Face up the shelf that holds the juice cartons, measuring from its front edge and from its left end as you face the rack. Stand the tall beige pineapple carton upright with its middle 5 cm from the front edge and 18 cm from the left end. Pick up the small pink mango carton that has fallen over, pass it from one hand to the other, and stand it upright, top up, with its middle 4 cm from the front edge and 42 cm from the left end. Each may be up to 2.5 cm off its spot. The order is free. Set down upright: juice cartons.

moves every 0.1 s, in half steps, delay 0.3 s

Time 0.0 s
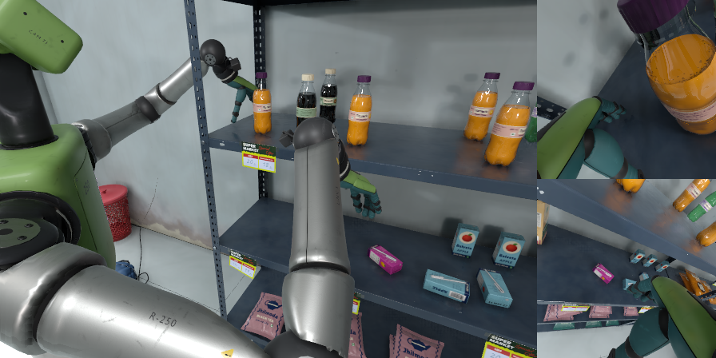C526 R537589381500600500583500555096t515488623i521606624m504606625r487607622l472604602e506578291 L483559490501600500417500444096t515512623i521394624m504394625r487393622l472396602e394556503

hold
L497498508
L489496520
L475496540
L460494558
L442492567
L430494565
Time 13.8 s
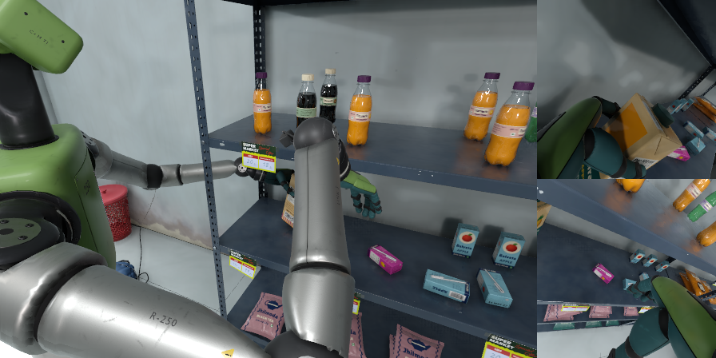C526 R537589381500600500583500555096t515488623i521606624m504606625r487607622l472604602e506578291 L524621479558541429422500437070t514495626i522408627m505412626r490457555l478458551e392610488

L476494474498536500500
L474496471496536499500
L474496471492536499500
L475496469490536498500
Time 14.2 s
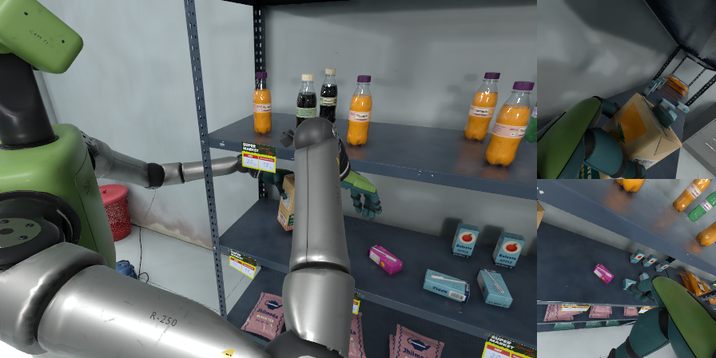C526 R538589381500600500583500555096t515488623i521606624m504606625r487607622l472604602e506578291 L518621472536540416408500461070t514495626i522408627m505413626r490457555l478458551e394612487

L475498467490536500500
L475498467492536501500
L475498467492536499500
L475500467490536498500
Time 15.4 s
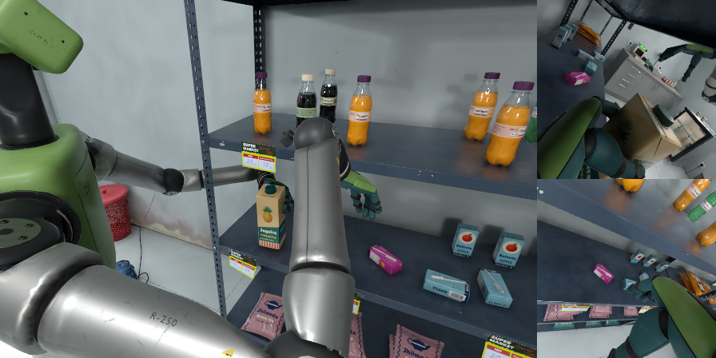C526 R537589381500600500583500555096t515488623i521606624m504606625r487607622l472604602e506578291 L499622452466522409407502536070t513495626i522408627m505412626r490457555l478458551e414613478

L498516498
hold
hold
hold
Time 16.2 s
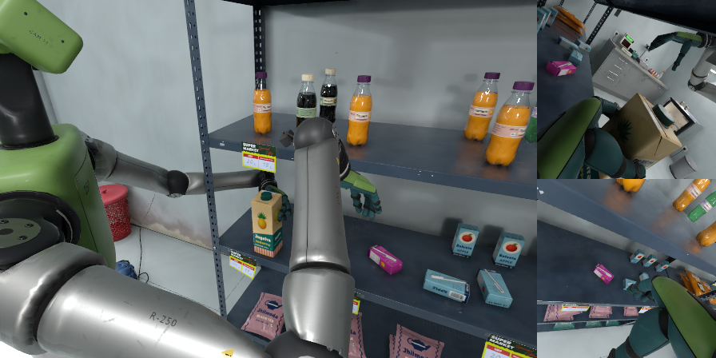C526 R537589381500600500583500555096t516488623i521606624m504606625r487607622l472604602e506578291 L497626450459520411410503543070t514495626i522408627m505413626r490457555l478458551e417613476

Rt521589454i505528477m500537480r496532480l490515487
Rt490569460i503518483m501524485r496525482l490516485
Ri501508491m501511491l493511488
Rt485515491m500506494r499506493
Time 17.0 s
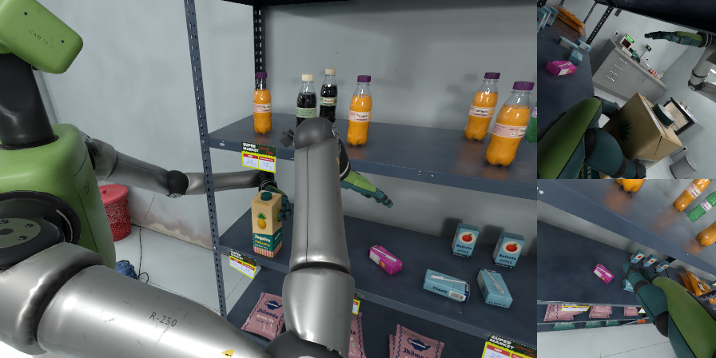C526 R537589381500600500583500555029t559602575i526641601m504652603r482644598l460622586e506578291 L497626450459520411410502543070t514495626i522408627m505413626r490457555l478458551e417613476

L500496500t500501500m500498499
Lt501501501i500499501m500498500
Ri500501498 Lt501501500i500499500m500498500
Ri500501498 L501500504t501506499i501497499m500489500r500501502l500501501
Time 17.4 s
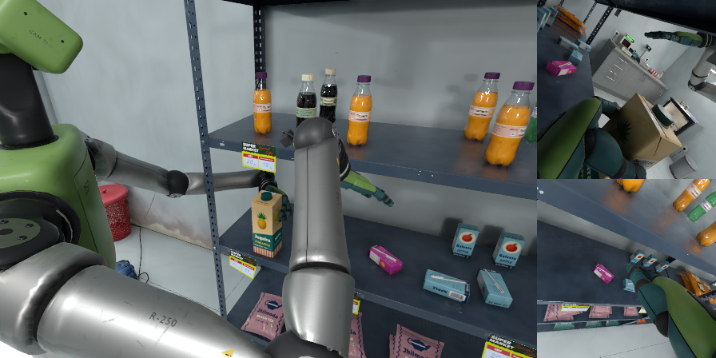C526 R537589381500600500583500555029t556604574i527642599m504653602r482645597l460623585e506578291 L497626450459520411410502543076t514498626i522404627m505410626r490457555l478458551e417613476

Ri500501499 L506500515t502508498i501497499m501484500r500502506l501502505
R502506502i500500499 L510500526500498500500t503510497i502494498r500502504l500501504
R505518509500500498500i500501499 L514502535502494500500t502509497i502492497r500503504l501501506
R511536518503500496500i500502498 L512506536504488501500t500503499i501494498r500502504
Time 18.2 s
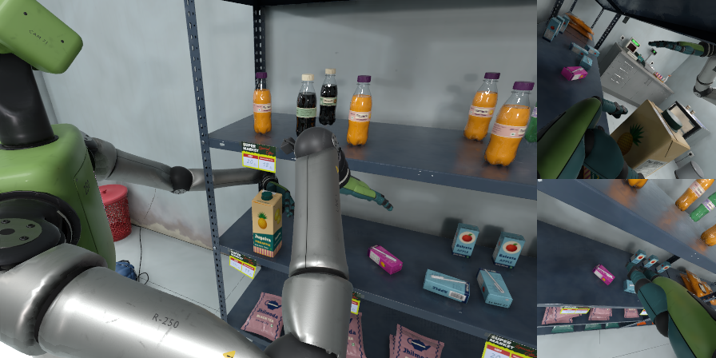C526 R540597385502600502583498555029t556604574i526643598m504653602r482645597l460623585e505582293 L500627458468523408406501533096t515513623i524395625m506394626r490461563l479461558e417610478

R528590541506498491500i500501498 L463504567518468491500r500499501
R528590541506500491500 L458504570515468492500r500499501
R528590541506500491500i501502497 L452504567515470494500
R528590541508500491500e488538526 L441504561514474500500
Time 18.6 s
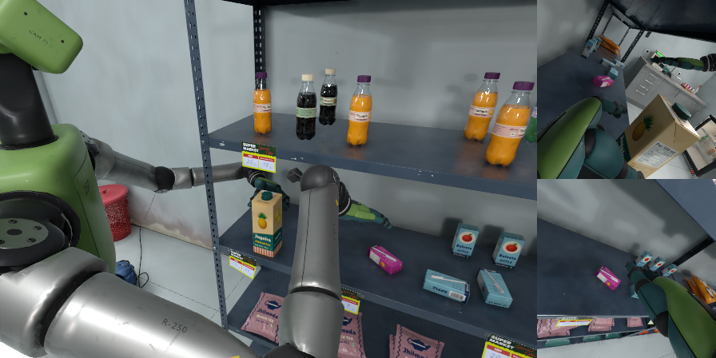C526 R546616394508600505582491556029t556604574i526642599m504653602r482645597l460623585e503592297 L495629470492535407401504510096t515513623i524395625m506394625r490461565l479461560e398613485

R528592541508500491500i501503497e487536528 L424506552511476508500
R528590539506500491500 L412508544508480513500e391462522
R526588541506500491500i500503497 L400508540505482517500e389448522
R524578536505500493500i500502497 L397508536505484519500e394436517
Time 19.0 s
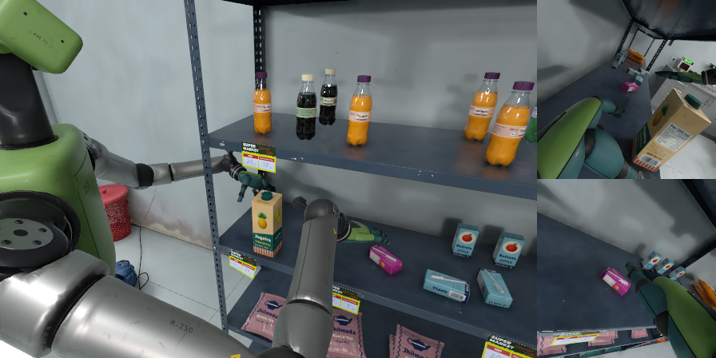C526 R552636403513599509581484556029t556604574i527642600m504653602r482645597l460623585e500601303 L482630484511545411401504490096t515513623i524395625m507394625r490460566l479461560e377611490

R519562530505500493500 L395508533505486521500e400424514
R513540518 L398506526505490521500e415412512
R505518507502500498500i500501498 L403502510505498521500e433398511
R502504500i500501498 L414498494503506521500e457388515
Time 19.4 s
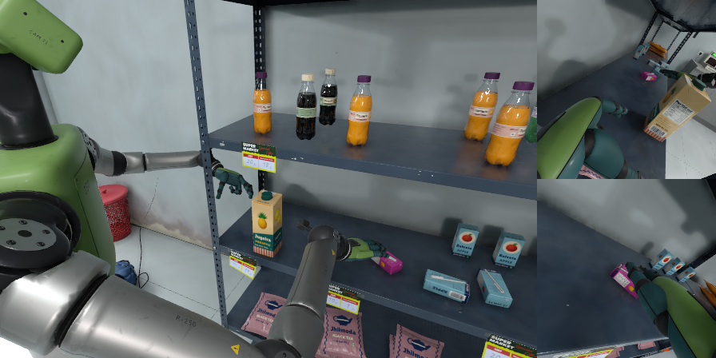C526 R558653411519597513580478555029t556604574i527643598m504653602r482645597l460623585e497608311 L460632492515551415403491477096t515513623i524395625m507394625r490460566l479461560e353597494

Ri500501498 L432496481501512516500e480406513
L448496473500516514500e488450502
L450496471498518514500e479498490
L439494466497520516500e467526480
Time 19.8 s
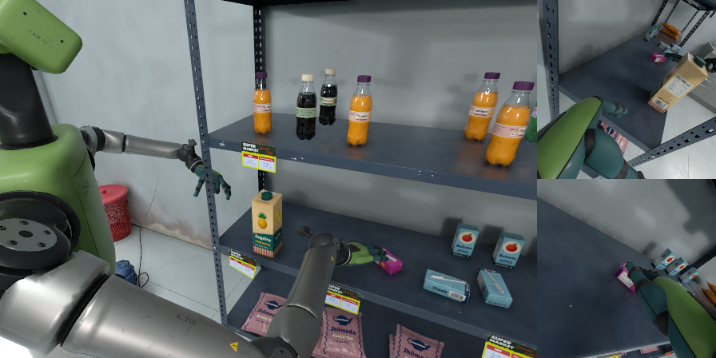C526 R558655412519597514580477555028t556604574i526641600m504653602r482645597l460623585e497609312 L442632491506555417405478479096t515513623i524395625m507394625r490460566l479461560e342574497

L426492457499524520500
L428492458501524520500
L443494466501520516500
L467498480500514510500
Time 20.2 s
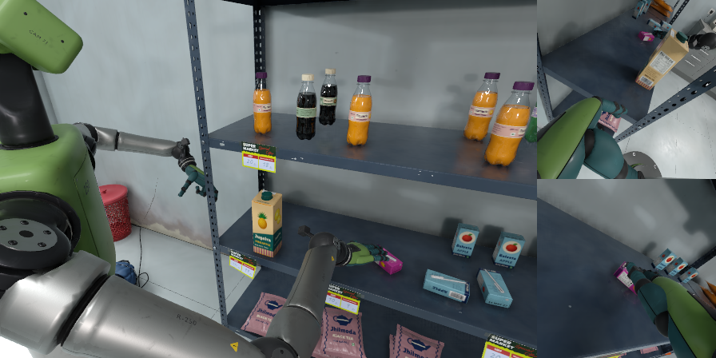C526 R558655412519597514580476555028t556604574i526641600m504653602r482645597l460623585e497609312 L426630482484553417407464495096t515513623i524395625m507394625r490460566l479461560e335577493

L487500494
L498500500
hold
hold
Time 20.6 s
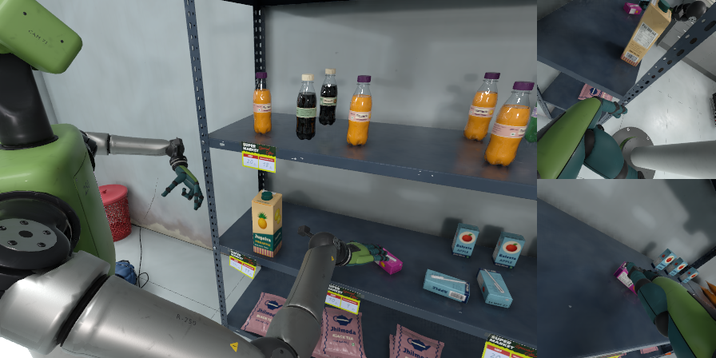C526 R558655412519597514580476555028t556604574i526641600m504653602r482645597l460623585e497609312 L420630479474553419409458502096t515513623i524395625m507394625r490460566l479461560e332580490

hold
hold
L500502500
hold
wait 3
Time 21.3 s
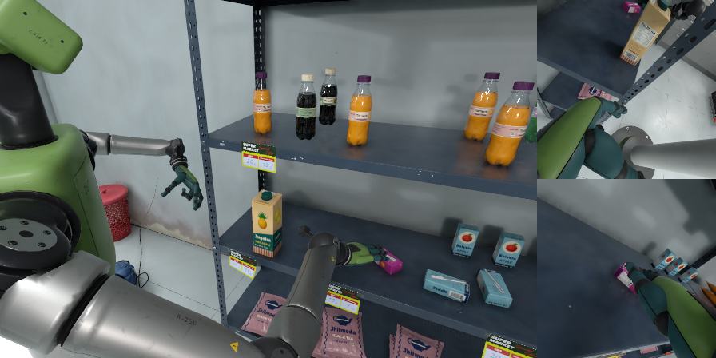C526 R558655412519597514580476555028t556604574i526641600m504653602r482645597l460623585e497609312 L420630479474552419409458502096t515513623i524395625m507394625r490460566l479461560e332580490

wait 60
R513504510 L502506486496498497500
R527510521 L501516468493498495500
R538518529 L501526443488496488500
R541526531 L503534421482492485500e473538469
R527532521 L505540410481490483500e471544465
R511538508500500498500 L504542405481490481500e471554457
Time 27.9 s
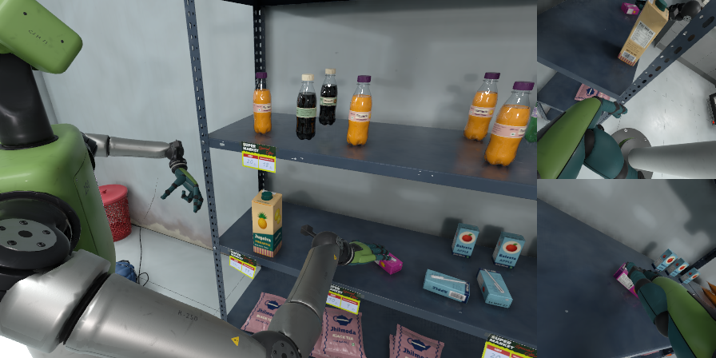C526 R562657415519597514580477555028t556604574i526641600m504653602r482645597l460623585e497608319 L420633474476550417408461503096t515513623i524395625m507394625r490460566l479461560e330584488

R500534498 L504542403479490480500e472562449
R497530495r500499501 L506542404481490483500e477566445
R493524491i500501499r500499502 L515532411486488488500e484554453
R488520486i501500500r500499502 L526522419492486497500e493536470
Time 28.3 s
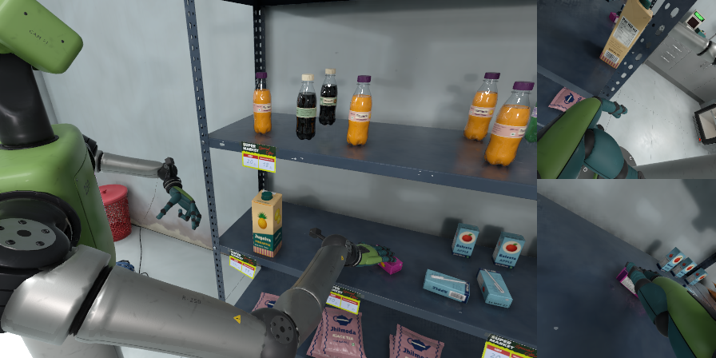C526 R567663418520597514580476555029t556604574i526643598m504653602r482645596l460623585e496609325 L421641453488539409403474502096t515513623i524395625m507394625r490460566l479461560e324595479

R476516474 L541504434503484509500e509504506
R466514462i501499501m500497504r500496505 L554488442509480518500e529474543
R461514457i500498502m500496505r500495506 L557480451511480522500
R459514457i500497502 L553480460511482522500
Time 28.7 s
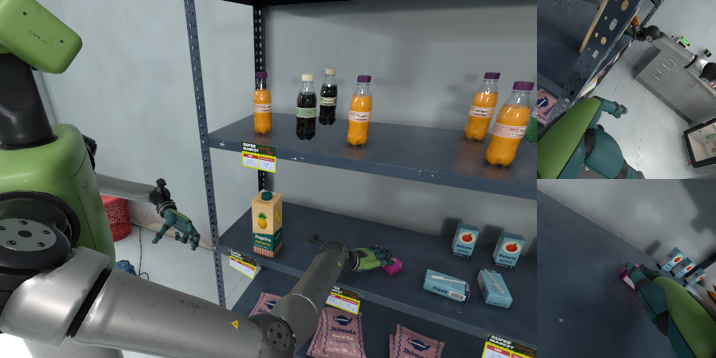C526 R566665417522596515579473555032t556604574i527647593m504656599r483648593l460623585e495611321 L426647435498532405402480495096t515513623i524395625m507394625r490460566l479461560e323602473

R459514457i500497503m500496504r499494507 L551482464513484520500e565472557
R464514462i500497502m500496504r499494508 L547480463511486518500e553514525
R467516464i500498501m499495505r499493508 L547480463511484518500
R474506471i500498500m499495505r499494507 L553482462513482522500
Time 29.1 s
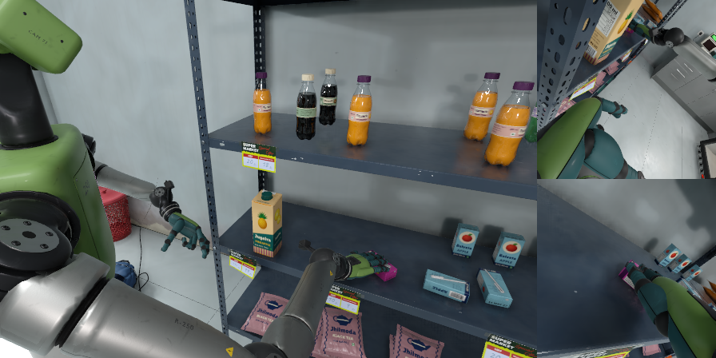C526 R558664409522596515579473555032t556604574i527646594m505655600r483648594l460623585e493614309 L438643424505540408408466480096t515513623i524395625m507394625r490460566l479461560e335595487

R485488481i500499499m499495505r499493508 L562480458514480525500
R496470499491502505500i501500498m500495505r499493507 L559480461513482522500
R506452515486506502500i500500499m500498503r499496504 L548482467511484518500
R515450533478508496500i500499502m500502499r500501499e529468558 L530488479508490512500
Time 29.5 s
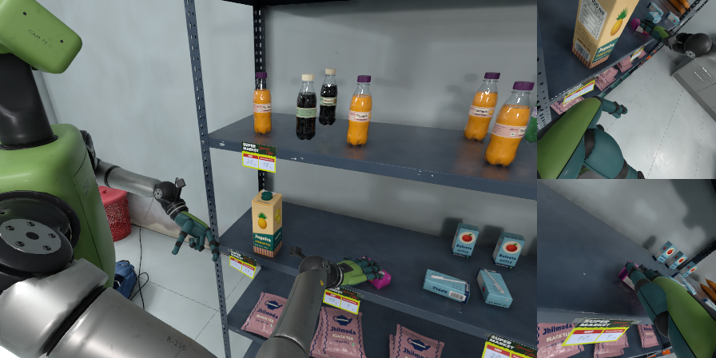C526 R552663403522596515579473555030t556604574i527644596m504653602r482646597l460623585e492615302 L449640416509549413417455466096t515513623i524395625m507394625r490460566l479461560e348613482

R523462546471510491500i500499502m500504497r501504495e526466585
R525470555467512489500i500499502m500503497r501504496
R525472557465512488500
R526472553465512488500
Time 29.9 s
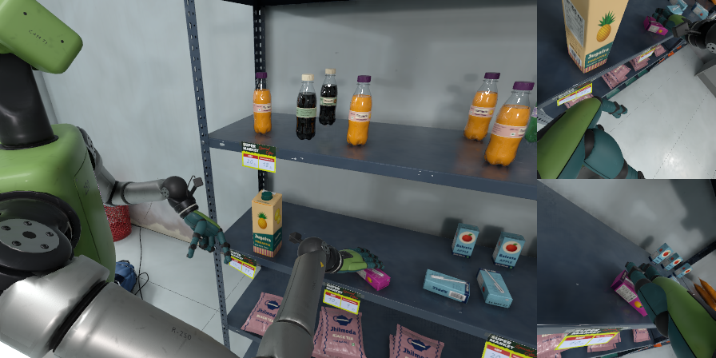C526 R555655407524597502581479555028t556604574i527644595m504651605r482642601l460623585e497609314 L458636410512556418427449455096t515513623i524395625m507394625r490460566l479461560e362624477

R526472553465512488500
R524474551467510489500
R519480544473508489500e479452604
R512486526483506493500e483464566
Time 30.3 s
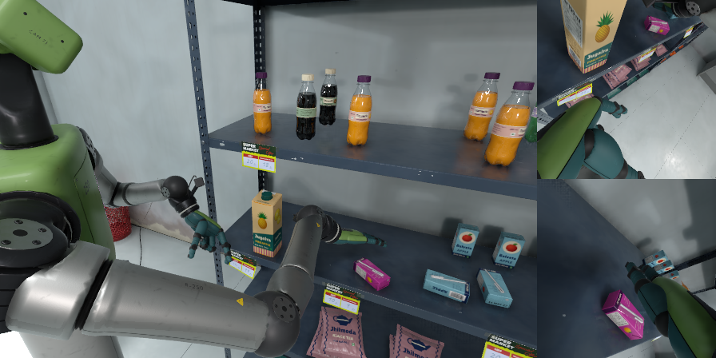C526 R561648418530592475585486551029t556604574i527643597m504653602r482645598l460623585e497600340 L458637410512556418427449455096t515513623i524395625m507394625r490460566l479461560e362624477

R507492509
hold
hold
hold
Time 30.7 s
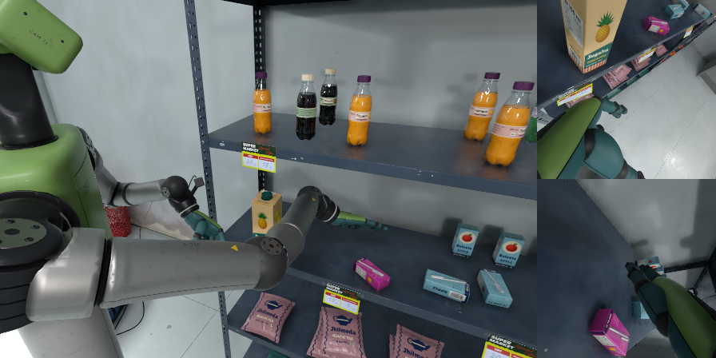C526 R564644425533584458587490548029t556604574i527643597m504653602r482645598l460623585e494593355 L458637410512556418427449455096t515513623i524395625m507394625r490460566l479461560e361624477

hold
hold
hold
hold
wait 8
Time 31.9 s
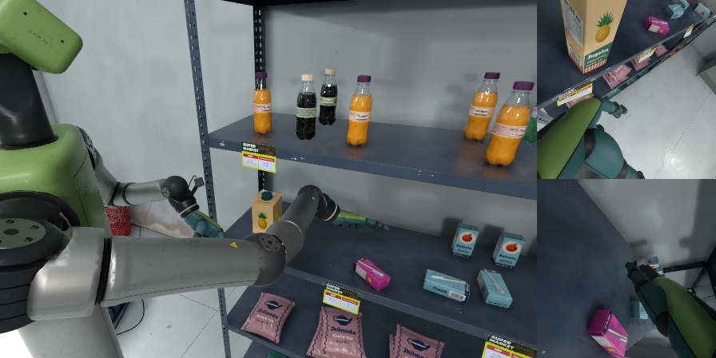C526 R565644425533584458587490548029t556604574i527643597m504653602r482645598l460623585e494593355 L458637410512556418427449455096t515513623i524395625m507394625r490460566l479461560e361624477

Ri500500501
Rt512490506i499495507m500497503r500498502
Rt522465522i498483517m501488511r501476516l501490509
Rt512435540i498473522m502473519r504425517l507456519
Rt476413544i498473518m502461518r507402482l516424499
Rt445417530i499483510m501469512r506424454l516429468
Rt450445512i499487506m500481505l506459461
Rt468472499m500492501r501495480l505490474
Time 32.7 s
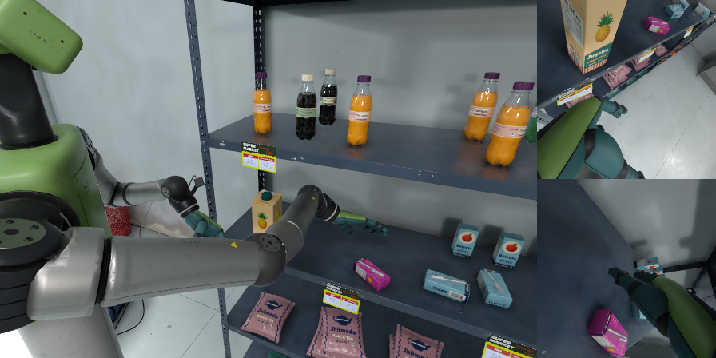C526 R565644425533584458587490548063t571545613i525618618m506627621r486572615l472579603e494593355 L458637410512556418427449455096t515513623i524395625m507394625r490460566l479461560e361624477

Rt486489497r501499493l504500490
Rr500501495l502501495
Rt496498499
hold
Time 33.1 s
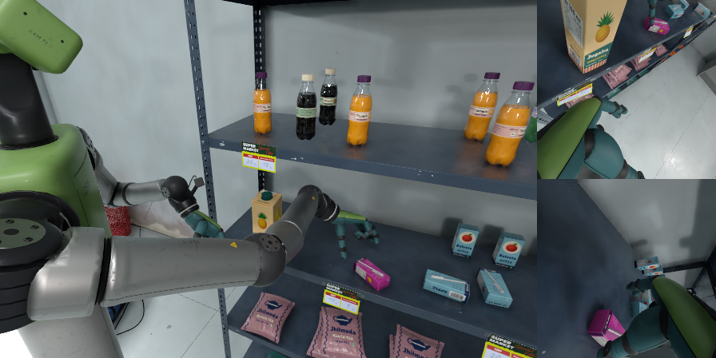C526 R565644425533584458587490549096t520491624i524606624m506607625r490540571l477538564e494593355 L458637410512556418427449455096t515513623i524395625m507394625r490460566l479461560e361624477

R501508496500498500500t499510501i500495501m500494500
R504520487500496500500t500516501i500489501m500488500
R510534477500494500500t500515501i500487500m500487500
R515544472500494500500t500506500i500489500m500488500
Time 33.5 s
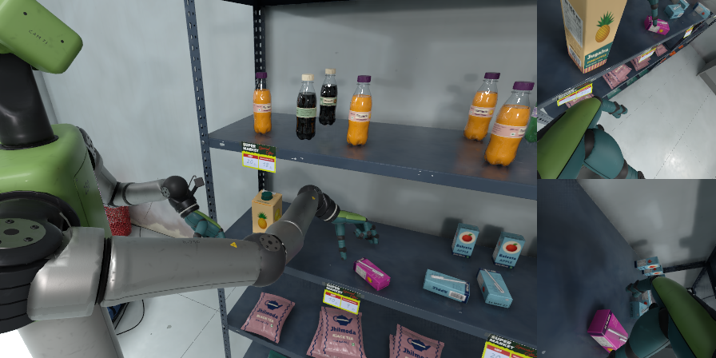C526 R565645424534584458587490549096t515490623i524604625m506605625r490541566l479539560e494594354 L458637410512556418427449455096t515513623i524395625m507394625r490460566l479461560e361624477

R514542476500496500500t500503500i500496500m500495500
R511530484t500503500m500499500
R506518491t500502500i500499500m500498500
R503508496i500498500
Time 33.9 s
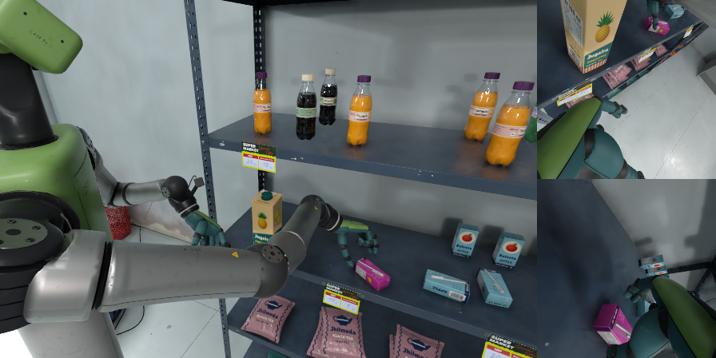C526 R567653419535584459585490552071t515503624i524590625m506590625r490541566l479539560e494598349 L458637410512556418427449455096t515513623i524395625m507394625r490460566l479461560e361624477

hold
hold
hold
R500500500
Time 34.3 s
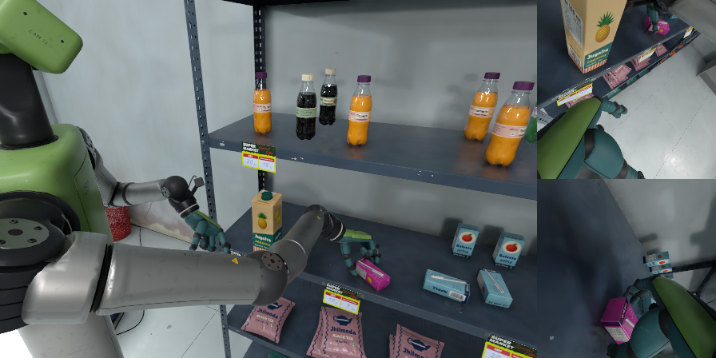C526 R568655418535584459585490552068t515505624i524589626m506588625r490541566l479539560e494599349 L458637410512556418427449455096t515513623i524395625m507394625r490460566l479461560e361624477

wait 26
Rt500502500i500499500m500498500
Rt500506500i500496500m500495500
Ri500496500
Rt500505500i500496500m500495500
Rt500504500i500495500m500495500
Rt500504500m500495500
Rt500504500i500495500m500495500
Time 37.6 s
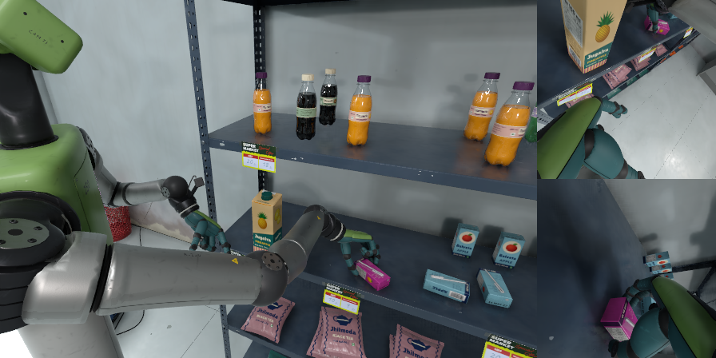C526 R568655418535584459585490552058t515511624i524585626m506584625r490541566l479539560e494599349 L458637410512556418427449455096t515513623i524395625m507394625r490460566l479461560e361624477

Rt500504500i500495500m500495500
Rt500504500i500495500m500495500
Rt500504500i500495500m501500500
Rt500504500i500495500
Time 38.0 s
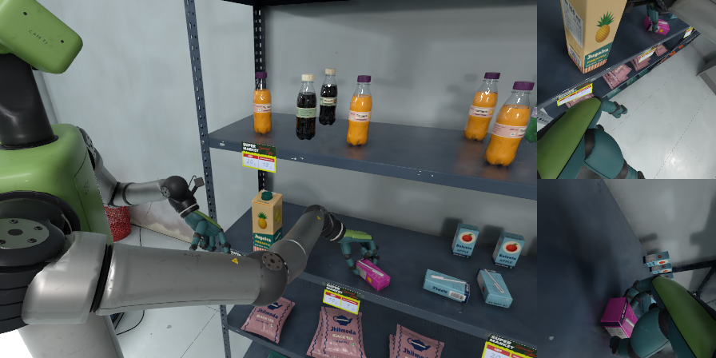C526 R568655418535584459585490552047t515515624i524579626m506578625r490541566l479539560e494599349 L458637410512556418427449455096t515513623i524395625m507394625r490460566l479461560e361624477

Rt500499500i500499500m500499500
Rt500507499i500496499m500495499r500500499l500500499
Rt501516497i499492498m499491498r500500497l501500497
Rt502523495i499489498m500489497
Rr500500497
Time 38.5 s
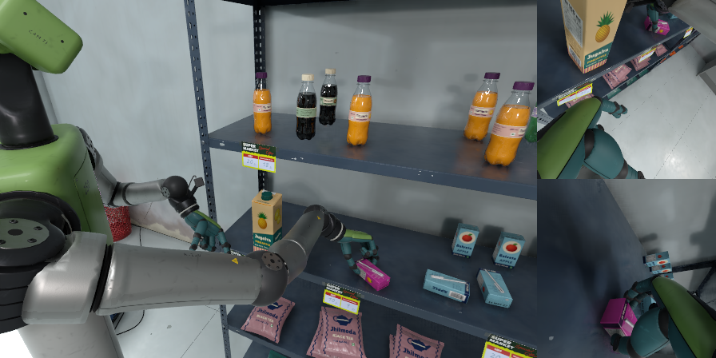C526 R568655418535584459585490552043t515517624i524575626m506576625r490541566l479539560e494599349 L458637410512556418427449455096t515513623i524395625m507394625r490460566l479461560e361624477

Rt502523495i499488498m500489497r500500497l501500497
hold
Rr500500497
Rm499489497r500500497l500500498
hold
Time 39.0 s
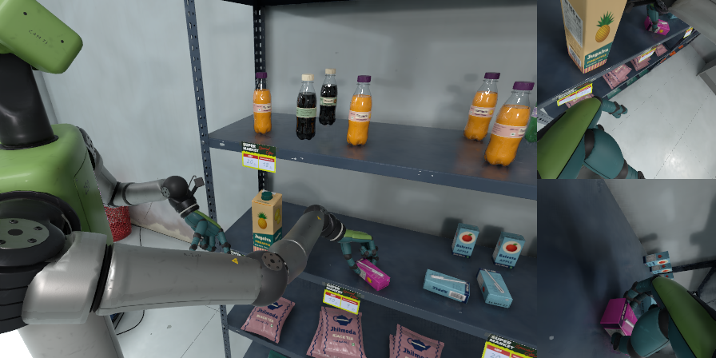C526 R568655418535584459585490552040t515519624i524574625m507574625r490540562l479539556e494599349 L458637410512556418427449455096t515513623i524395625m507394625r490460566l479461560e361624477

Rr500501497l500500498
hold
hold
Rr500501498l500501499
hold
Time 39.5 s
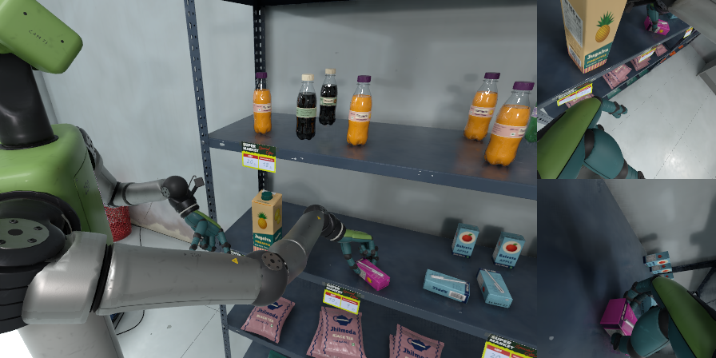C526 R568655418535584459585490552040t515519624i524574625m506574625r490541557l479539552e494599349 L458637410512556418427449455096t515513623i524395625m507394625r490460566l479461560e361624477

hold
R500490500r499502499l500501499 Lt500490502i500505501m500506501
R500478500
R498466500496498497500 Lt500492501i500504500m500505500
R494462497493498495500 Lm500504500
R489468492487494490500 Lm500504500
R484480489482492485500e511494484 Li501496498m500503500
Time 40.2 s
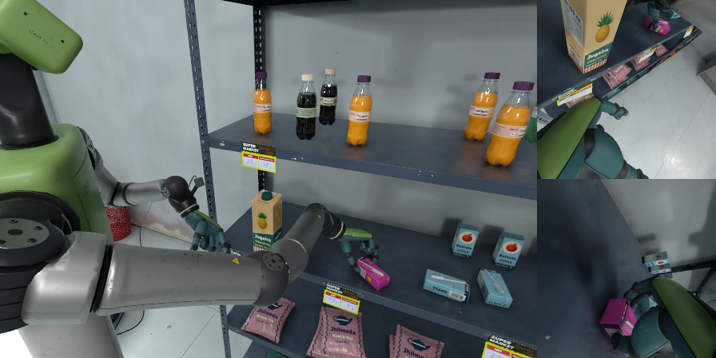C526 R568652418535584459584490553040t516519624i524574625m506574625r490543556l478541551e495598348 L458637410512556418427449455088t515504625i523403627m507399626r490460566l479461560e361624477

R480488487477490480500 Lt500493501m500503500l500500499
R478494486473490479500 Lt499500500i501493498m500501500l501500500
R476500486473490479500 Lt500501500i500496498
R478500486473488479500 Li500496498
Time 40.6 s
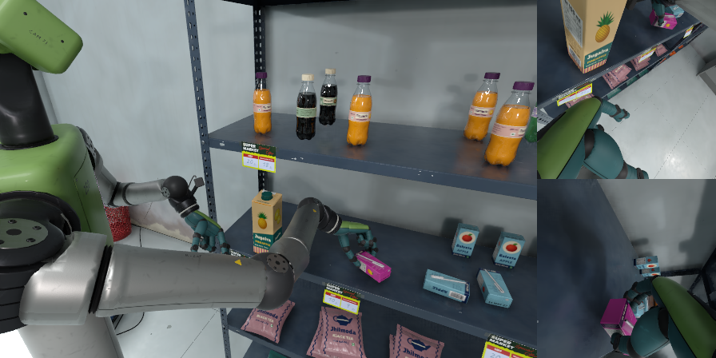C526 R565646415547573451580488559040t516519624i524574625m506574625r490543556l478541551e497597344 L458637410512556418427449455083t515502625i523405627m506403626r490460566l479461560e361624477

R478498484473488477500
R479498482473490477500 Li500497498
R476500484473490479500 Li500496498
R478500484473488479500 Lt500497500i500493498m500501499
